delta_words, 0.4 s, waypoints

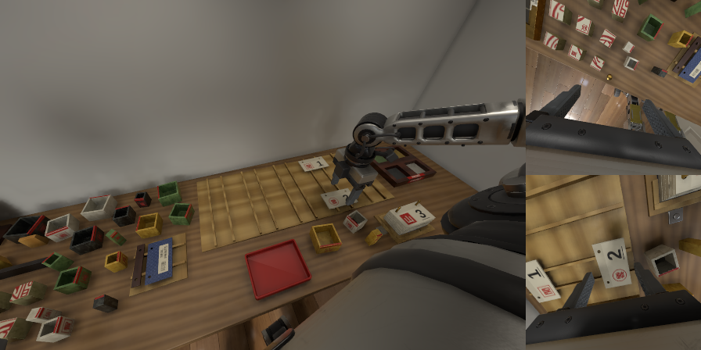R 239 433 366, 0 100 0, 27 0 -96, 71. L -401 331 -20, 0 100 0, 86 0 52, 110. Base. Head -31 45. Camera 485, 0 71 71, 100 0 0

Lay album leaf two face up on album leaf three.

R down 28 near 1 tipaway 0 L right 0 B500500500
